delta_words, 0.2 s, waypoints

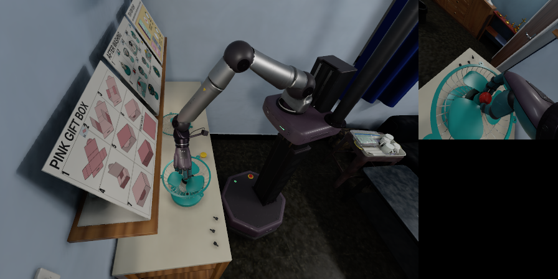R -45 779 517, 0 100 0, 15 0 -99, 25, tips 15 26 124, 23 66 125, 6 66 125, -10 43 56, -22 41 51. Base. Camera 957, 5 73 69, 100 -8 0

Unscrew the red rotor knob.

R left 1 away 2 ccw 9 close 15t500517496i499492498m500493497r500500500l500500500 B500500500
